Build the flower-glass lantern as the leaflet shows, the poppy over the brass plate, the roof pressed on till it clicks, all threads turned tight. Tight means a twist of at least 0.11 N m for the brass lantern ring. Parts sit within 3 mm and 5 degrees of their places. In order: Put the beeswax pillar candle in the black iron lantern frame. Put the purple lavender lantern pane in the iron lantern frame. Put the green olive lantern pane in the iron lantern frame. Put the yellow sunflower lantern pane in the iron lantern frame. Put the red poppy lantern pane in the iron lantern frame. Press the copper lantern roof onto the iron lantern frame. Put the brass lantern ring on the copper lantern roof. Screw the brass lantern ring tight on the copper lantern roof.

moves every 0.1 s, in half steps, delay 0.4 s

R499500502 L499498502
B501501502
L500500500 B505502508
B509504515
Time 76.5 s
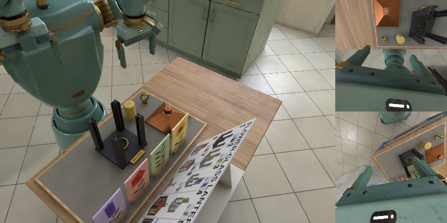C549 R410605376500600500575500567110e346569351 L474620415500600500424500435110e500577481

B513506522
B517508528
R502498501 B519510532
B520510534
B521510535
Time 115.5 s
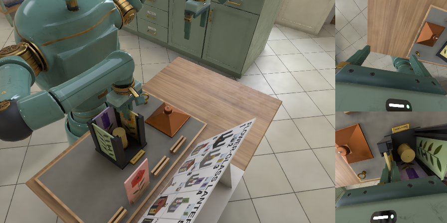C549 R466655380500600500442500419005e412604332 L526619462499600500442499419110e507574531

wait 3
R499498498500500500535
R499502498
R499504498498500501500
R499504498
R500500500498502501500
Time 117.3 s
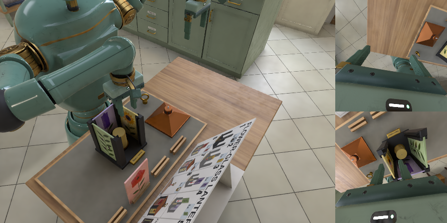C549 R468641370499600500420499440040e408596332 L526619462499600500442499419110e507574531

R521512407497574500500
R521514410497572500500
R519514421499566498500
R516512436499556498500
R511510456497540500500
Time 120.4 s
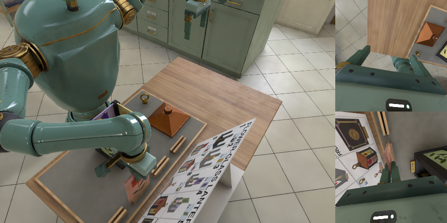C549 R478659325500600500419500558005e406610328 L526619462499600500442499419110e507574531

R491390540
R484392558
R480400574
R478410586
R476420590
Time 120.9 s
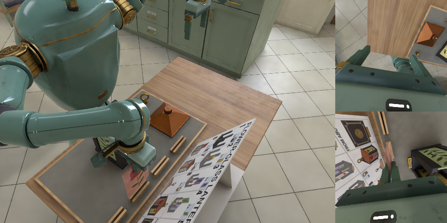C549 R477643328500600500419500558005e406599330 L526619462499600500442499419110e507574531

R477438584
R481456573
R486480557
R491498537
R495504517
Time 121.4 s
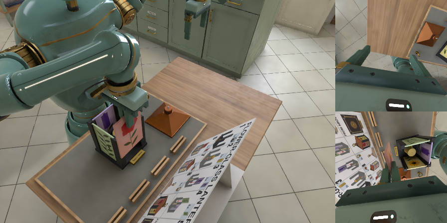C549 R472619349500600500419500558005e405586335 L526619462499600500442499419110e507574531

hold
R498498501
hold
hold
R497506502
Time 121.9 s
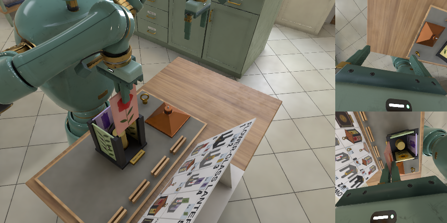C549 R470616359500600500419500558005e406585335 L526619462499600500442499419110e507574531

R497514502
R498520501
R497524500
R497538500
R498554501
R498566501
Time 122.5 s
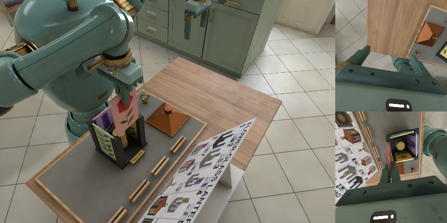C549 R469619360500600500419500558005e406588334 L526619462499600500442499419110e507574531

R499574498
R497576500
R497574500
R498566501
R498556501
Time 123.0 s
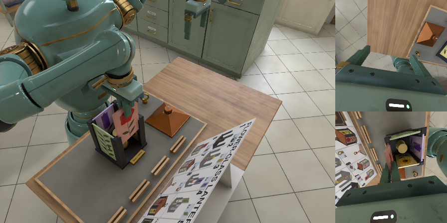C549 R469637360500600500419500558005e406598330 L526619462499600500442499419110e507574531

R499538498
R497524500
R497518500
R499516498
R499508498
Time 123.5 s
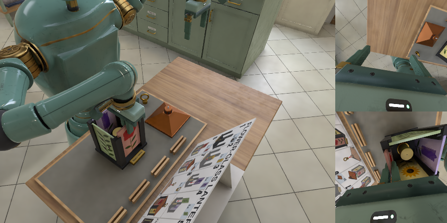C549 R469652360500600501419500558005e405609328 L526619462499600500442499419110e507574531

hold
hold
R497500500500502500540
R497500500500502500540
R500500500500500500540
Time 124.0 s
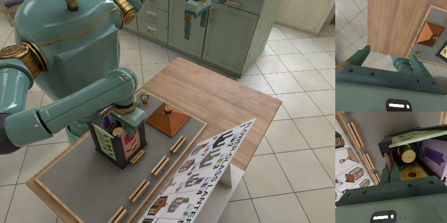C549 R469655360500600501419500558005e405611328 L526619462499600500442499419110e507574531

R500498500500500500511
hold
hold
R498482501
R498452501
R507434512500488500500
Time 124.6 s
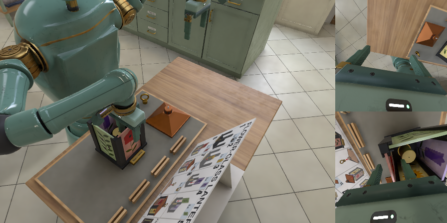C549 R469655360500600501419500559052e405611328 L526620462499600500442499419110e507574531

R518434529500466500500
R534454547500446500500
R547482563500434500500
R554502572500428500500
R556512575499424498500
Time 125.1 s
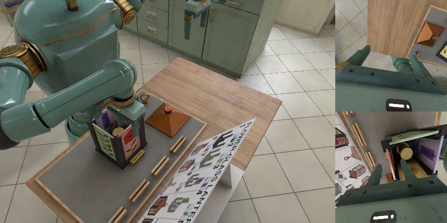C549 R471643362500600501413500549052e408603330 L526619462499600500442499419110e507574531

R558522577500424497500
R558528577502424499500
R558534577502426499500
R555542574500426497500
R549546566500432497500
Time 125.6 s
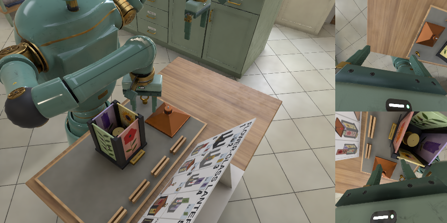C549 R484643380500600500401500489052e427599342 L526619462499600500442499419110e507574531

R539548553502442499500
R526548536502458499500
R514542517500478497500
R505528506500492497500
R500512503
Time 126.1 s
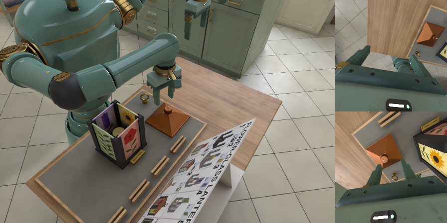C549 R499654399499600500430499429052e442602357 L526619462499600500442499419110e507574531

hold
hold
hold
hold
R497518500
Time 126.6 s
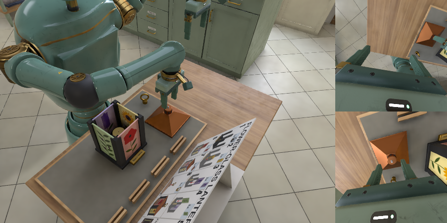C549 R501662403500600500442500419052e444606359 L526619462499600500442499419110e507574531

R493538501498498501500e502530496
R496546501
R498544501
R498534501
R498524501
R498514501
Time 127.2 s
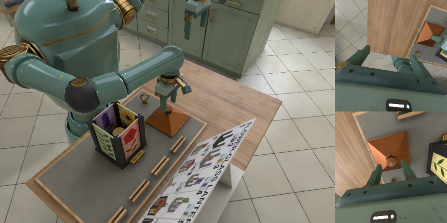C549 R501670403499600500442499418052e444611358 L526620462499600500442499419110e507574531

hold
R499498498
hold
hold
hold
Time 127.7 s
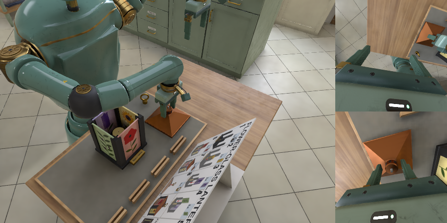C549 R501675403499600500443499418052e445615358 L526619462499600500442499419110e507574531

R498498501500500500460
R498498501500500500460
R498500501500500500467
hold
R500484500
R498456501
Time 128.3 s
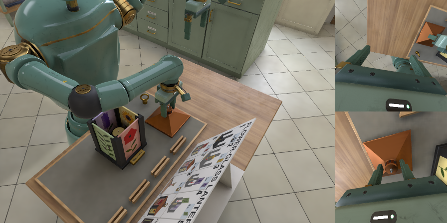C549 R501674403499600500443500418031e445614358 L526619462499600500442499419110e507574531

R496422498
R489394493
R479382486
R467384478
R453396466
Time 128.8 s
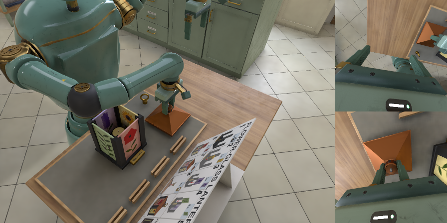C549 R501668403499600500443499418031e444609358 L526620462499600500442499419110e507574531

R440410453
R434432448
R436454451
R447474458501502502500
R461486470
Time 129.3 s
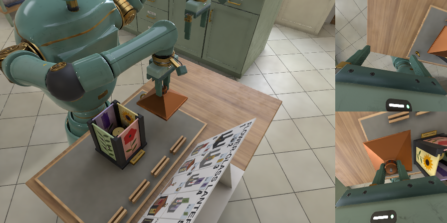C549 R492639396500600500443500418031e433590352 L526620462499600500442499419110e507574531

R475494481500500500500
hold
R497498500
hold
hold
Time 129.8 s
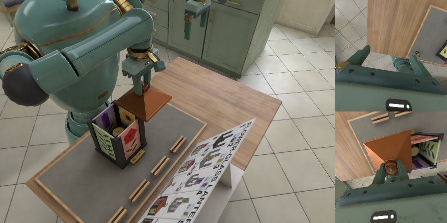C549 R478630385500600500442500419031e421587342 L526619462499600500442499419110e507574531

hold
R476498483
R454498465
R440496453
R438496450
R441498455
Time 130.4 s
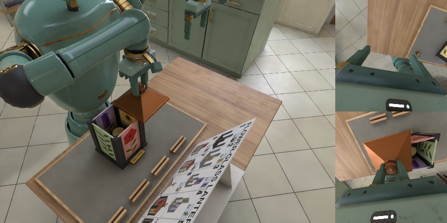C549 R477630384500600500442500418031e419587341 L526619462499600500442499419110e507574531

R448500460498500501500
R463506473
R480514485
R492518493
R497516500
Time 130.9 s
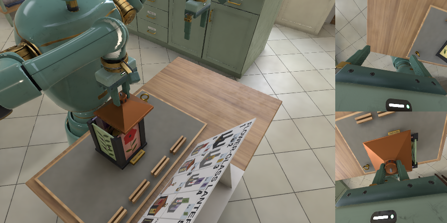C549 R462630371500600500442500419031e401589332 L526619462499600500442499419110e507574531

R498514501
R500514500
R500516500
R500522500
R499524498
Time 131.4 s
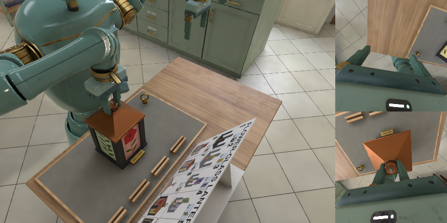C549 R458634368500600500442500419031e398592330 L526619462499600500442499419110e507574531

hold
hold
hold
R499514498
R499508498
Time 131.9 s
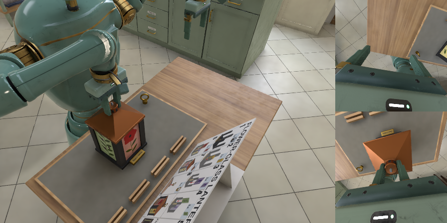C549 R458635368500600500442500418031e398592330 L526620462499600500442499419110e507574531

R497502500
R497496500
hold
hold
R497496500498500501521
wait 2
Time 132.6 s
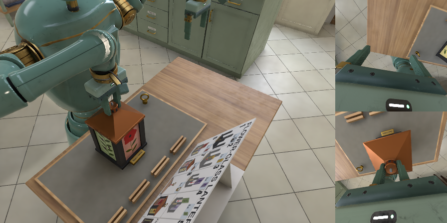C549 R458635368500600500442500418031e398592330 L526620462499600500442499419110e507574531

hold
hold
hold
R500494500
R498468501
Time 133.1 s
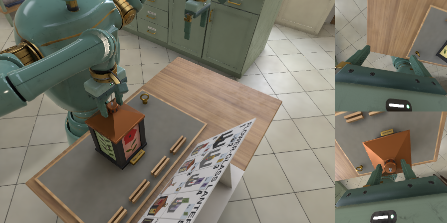C549 R458634368500600499442499419052e398592330 L526619462499600500442499419110e507574531

R498442504500496500500
R503444513500474500500
R506464523500450500500
R509486531500434500500
R510502535502428499500
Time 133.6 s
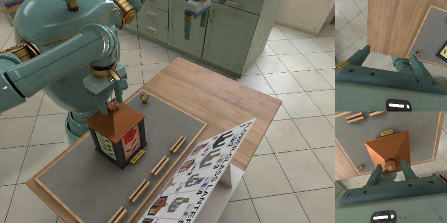C549 R458628368500600499443499418052e398588332 L526619462499600500442499419110e507574531

R510510535502426499500
R511514537500424500500
R511518540500424500500
R512520541501424502500
R512520541503424500500
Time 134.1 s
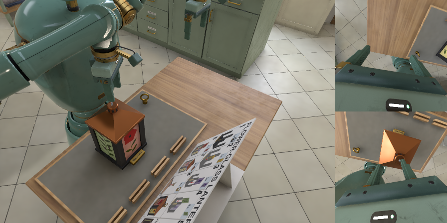C549 R460624377501600499500499400052e403583335 L526619462499600500442499419110e507574531

R511522540502426499500
R511524540500426500500
R512526541500424500500
R513528543502424499500
R512528541502426499500
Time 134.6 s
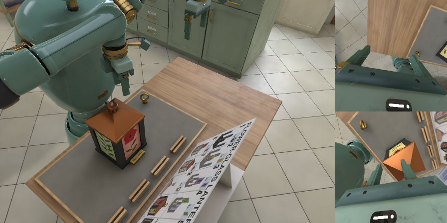C549 R464630388500600500567500426052e412584339 L526619462499600500442499419110e507574531

R512528541500426500500
R511530543500424500500
R511532543502424499500
R512532541503426500500
R512532541500426500500
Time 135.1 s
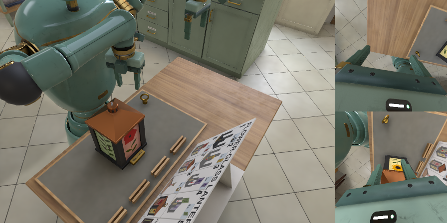C549 R467638399500600500599500490052e421585344 L526619462499600500442499419110e507574531

R512534541500424500500
R511536540500424500500
R512538539500426500500
R512538539502424499500
R510538538502424499500
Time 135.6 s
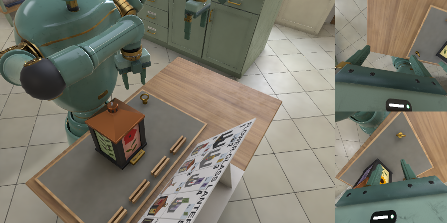C549 R471647411500600500581500559052e431588351 L526619462499600500442499419110e507574531

R510542535500426500500
R510542533500428500500
R508540527500436500500
R506536521502448499500
R503534513502470499500
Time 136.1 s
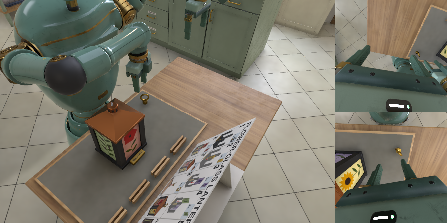C549 R474658422500600500521500598052e440592359 L526619462499600500442499419110e507574531

R501532507500488500500
R500518503
hold
hold
hold
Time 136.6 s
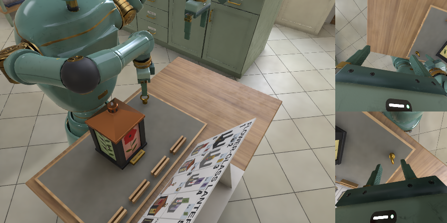C549 R476669426499600500481500598052e445597364 L526619462499600500442499419110e507574531

hold
R501518502500498497478e504518499
R502538503500496497500
R501544504
R500542503
R500534500
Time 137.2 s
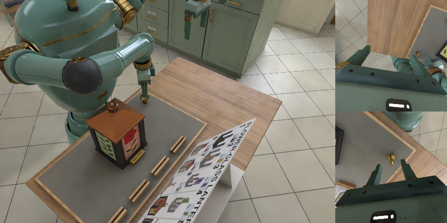C549 R476671427500600500481500598046e445599363 L526619462499600500442499419110e507574531

R499524498
R500512500
hold
hold
hold
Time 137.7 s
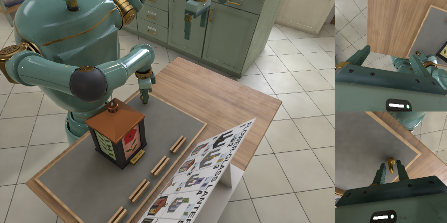C549 R476681427501600500479500598030e447605364 L526619462499600500442499419110e507574531

R497498500500500500470
hold
hold
R500500500
R499484498500504500500
R497456492500512500500
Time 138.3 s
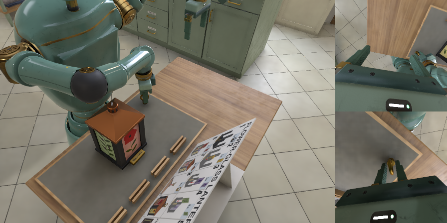C549 R476682427501600500479500598007e447605364 L526619462499600500442499419110e507574531

R493432478500530500500
R485420458498554501500
R481420444498570501500
R478422436500576500500
R478422433500578500500
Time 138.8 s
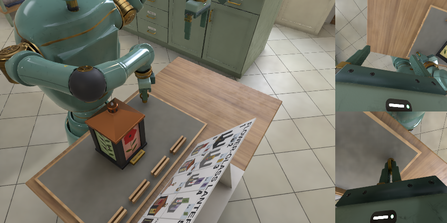C549 R476675426501600500487500599007e444600362 L526620462499600500442499419110e507574531

R477424432500578503500e442476452
R477426432500576503500e439474459
R476428430500576500500e436470464
R476428430500578500500
R477430429498578501500
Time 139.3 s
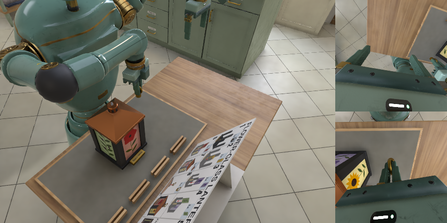C549 R471654409501600500552499585007e430591348 L526619462499600500442499419110e507574531

R477432429498576501500
R478434430500576500500
R478436433500576500500
R479438435500576503500
R481446441498572501500
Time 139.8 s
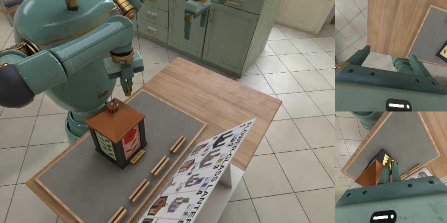C549 R465634390500600500596500529007e411583339 L526619462499600500442499419110e507574531

R486456453498562501500
R488466466498548501500
R491478476500532500500
R494488487500518500500
hold
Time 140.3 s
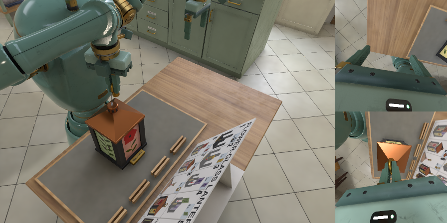C549 R459619372500600501592500460007e398578336 L526619462499600500442499419110e507574531

hold
hold
hold
hold
hold
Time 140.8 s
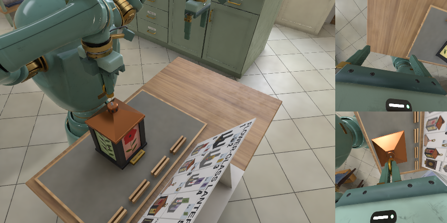C549 R458615368500600501581501442007e395577336 L526619462499600500442499419110e507574531

hold
R501512504499500498500
R501524507
R501526504
R498520501
R496514498
R495512497
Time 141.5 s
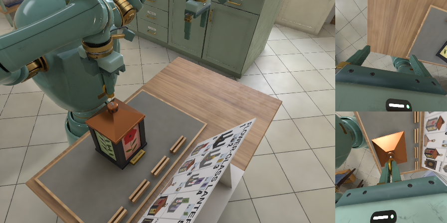C549 R458617368500600500581500442007e396579336 L526619462499600500442499419110e507574531

R496510495
R498508497
R499506498
R498504501
hold
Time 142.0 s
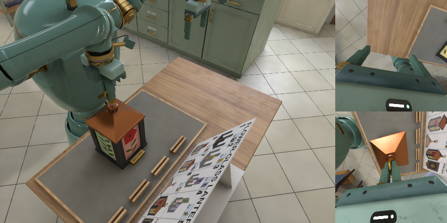C549 R458622368500600500581500442007e395581334 L526619462499600500442499419110e507574531

hold
hold
R500498500500500500510
R500498500500500500506
hold
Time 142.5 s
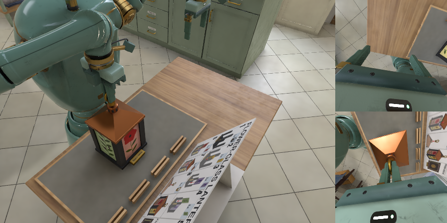C549 R458623368500600500581500442007e395582334 L526619462499600500442499419110e507574531

R498500501
R498500501500518500500
R498500501500548500500
R498498501500576500500
R497498502500596500500
R498498504500604500500
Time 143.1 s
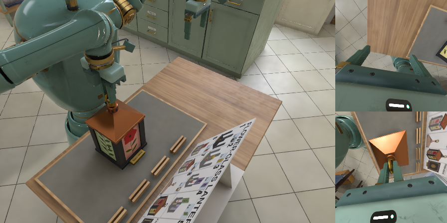C549 R458623368500600500580500440013e395582334 L526619462499600500442499419110e507574531

R498500504500608500500
R498500504500608500500
R500500503500608500500
R500498503500608500500
R500500503500608500500
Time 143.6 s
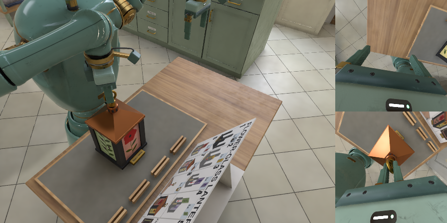C549 R457623368501600500500500400013e397584333 L526619462499600500442499419110e507574531

R501500502500608500500
R501500502500608500500
R501498502500608500500
R501498502502608499500
R501500502502608499500
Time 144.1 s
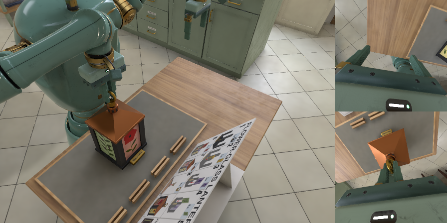C549 R458623369501600500420500440013e398587332 L526619462499600500442499419110e507574531

R501500502500608500500
R502500499501608502500
R502500499501608502500
R502498499500608500500
R502498499500608500500
